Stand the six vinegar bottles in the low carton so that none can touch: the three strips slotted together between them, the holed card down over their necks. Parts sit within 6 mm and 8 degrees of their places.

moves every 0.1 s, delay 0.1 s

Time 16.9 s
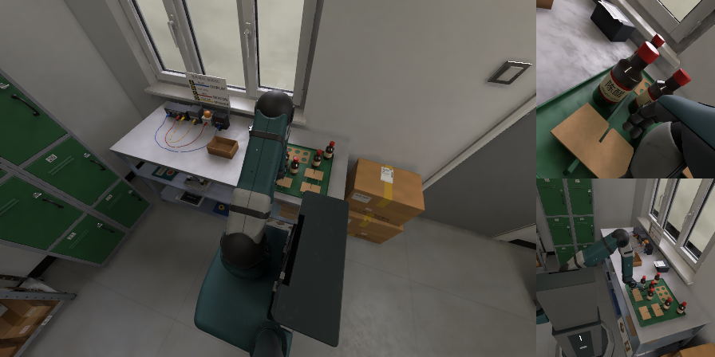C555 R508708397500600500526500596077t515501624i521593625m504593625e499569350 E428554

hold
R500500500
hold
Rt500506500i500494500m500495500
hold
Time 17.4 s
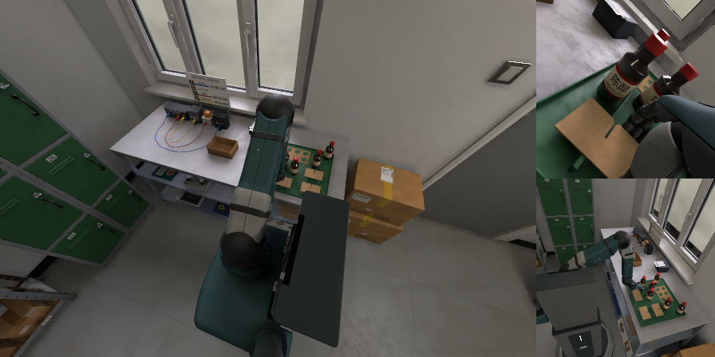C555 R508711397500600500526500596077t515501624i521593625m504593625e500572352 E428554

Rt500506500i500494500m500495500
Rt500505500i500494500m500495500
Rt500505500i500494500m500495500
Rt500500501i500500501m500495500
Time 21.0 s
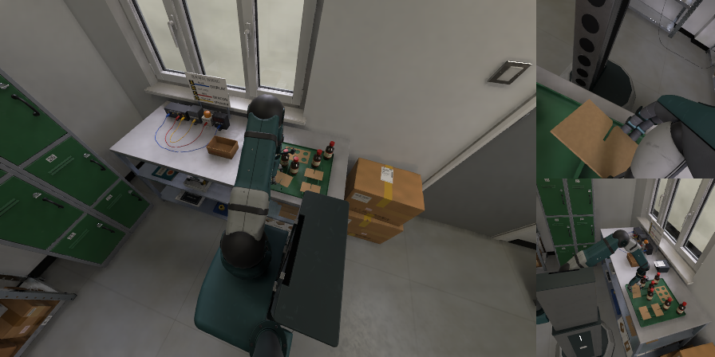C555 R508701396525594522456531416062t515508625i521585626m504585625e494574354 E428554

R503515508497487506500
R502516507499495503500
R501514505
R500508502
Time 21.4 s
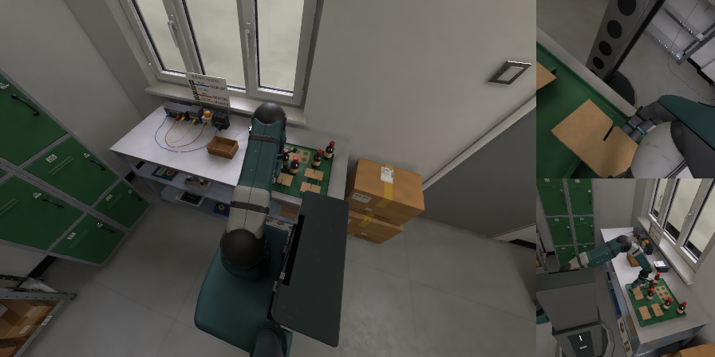C555 R509707399514597520468524408062t515508625i521585626m504585625e496582358 E428554

hold
hold
hold
R500500501500500500500t500504500i500497500m500499500
Rt500501500i500499500m500499500
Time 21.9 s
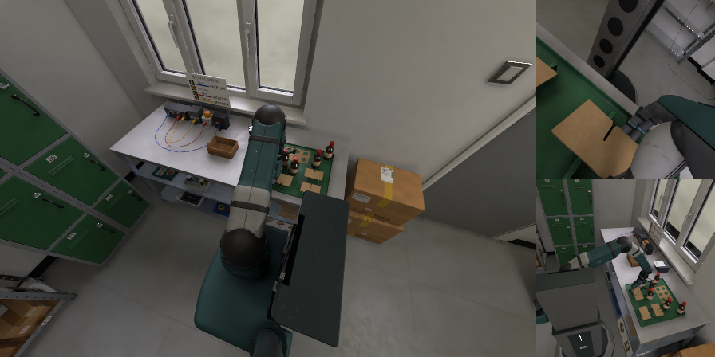C555 R509708399514597520468524408062t515508625i521585626m504585625e496584359 E428554

Rt500498500i500502500m500502500
Rt500496500i500504500m500505500
Rt500494500i500507500m500508500
Ri500505500m500505500
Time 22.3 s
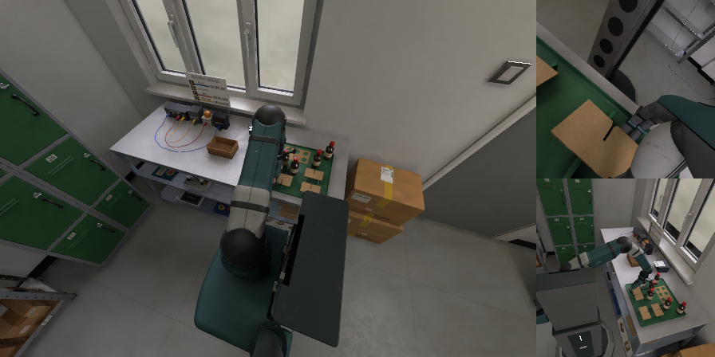C555 R509708399514597520468524408069t515505625i521588626m504589625e496584359 E428554

hold
hold
R500495499
R499486499501500500500
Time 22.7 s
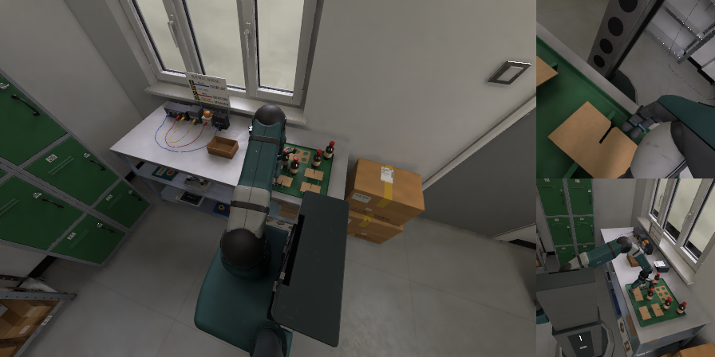C555 R509708399514597520468524408076t515501625i521592626m504592625e496584359 E428554

R497481494506502498500
R494484485513506495500
R492488481516508494500
R493491483515506495500
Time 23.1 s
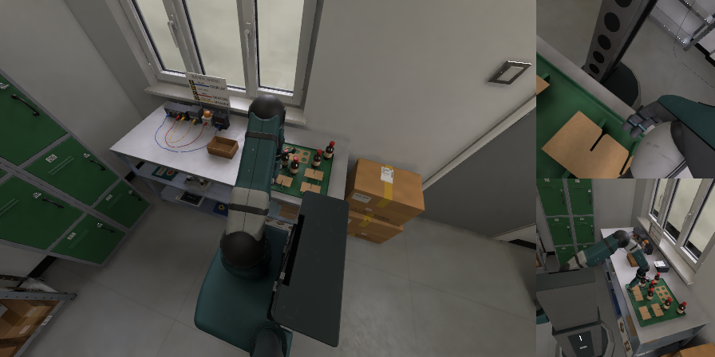C555 R508701396520593532465537414077t515501625i521592626m504592625e494574354 E428554

R497495489509504497500
R499498495504502499500
hold
hold
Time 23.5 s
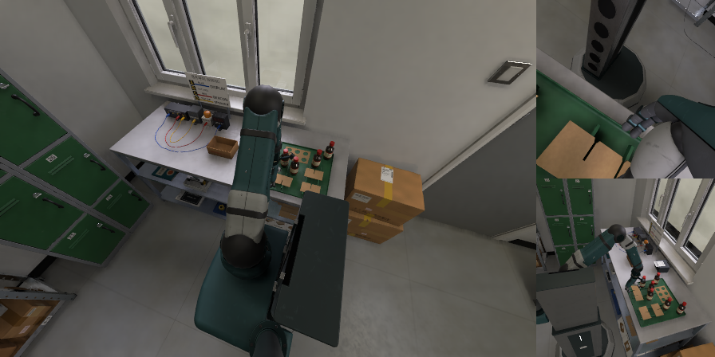C555 R506699392525587542462548421077t515501625i521592626m504592625e493565348 E428554

hold
R501502501499499500500t500511500i500490500m500488500
R501503501
R501504501499499500500t500510500i500490500m500488500
R501504500499499500500t500510500i500489500m500488500
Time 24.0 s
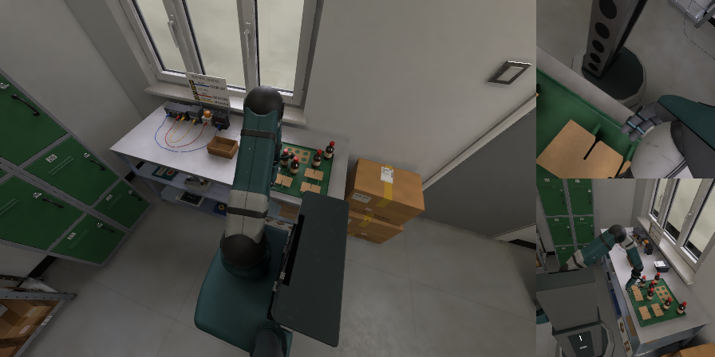C555 R507700392525588541463548420060t515509625i521584626m504583625e493566349 E428554

R501504500499499500500t500510500i500489500m500488500
R501503501499499500500t500509500m500495500
R501503501499499500500t500505500m500499500
R501503501499499500500t500502499i500495499m500497499
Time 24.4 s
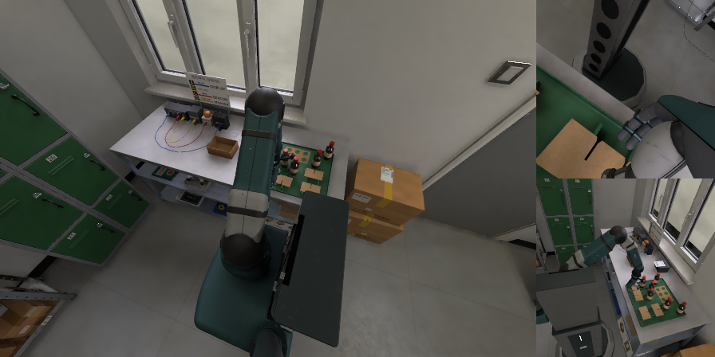C555 R507702393523589540464546419037t515520625i521572626m504571625e493567350 E428554

R501504501499499501500t500504500i500497500m500497500
R500504501499499501500t500503499i500497499m500499499
R500504501499499500500t500507499i500495499m500499500
R501503501499499500500t500501500i500499500
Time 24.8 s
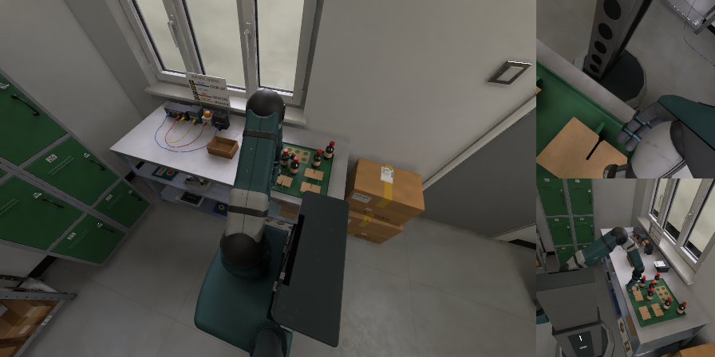C555 R507703393522589539465544418029t515525624i521568625m504569625e494569351 E428554

R501503500499499501500t500503500i500498500m500498500
R501503500499499501500t500498501i500503501m500500501
R500504501499499501500m500501500
R500504501499499501500i500502500m500501500
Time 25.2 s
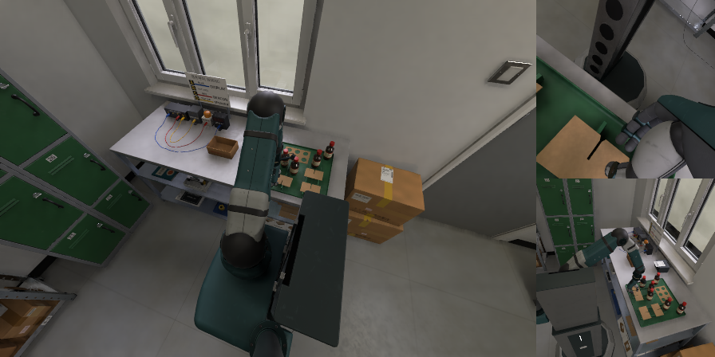C555 R508705393521590538466543417025t515527624i521566625m504568625e494571352 E428554

R501503501499499501500
R501504501
R500508500500499500500
R500511500
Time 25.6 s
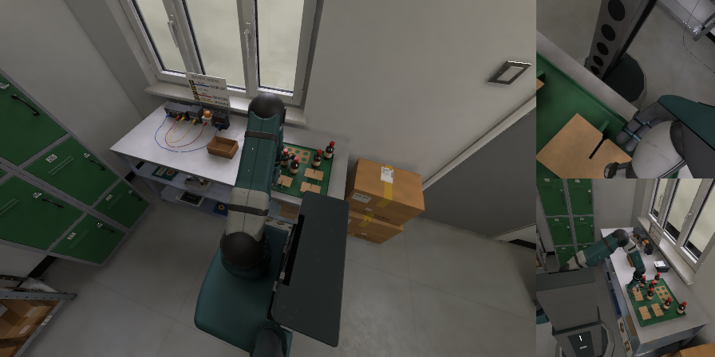C555 R508706394520591537467542415028t515525625i521568625m504569625e495572353 E428554

R501510502500500500500
R501508504
R501505504
R501501504
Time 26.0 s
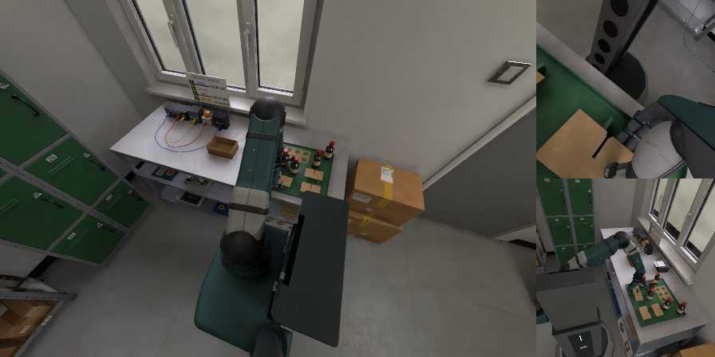C555 R508710394520591537467542415028t515525625i521568625m504569625e495576355 E428554

hold
R501500501
hold
hold
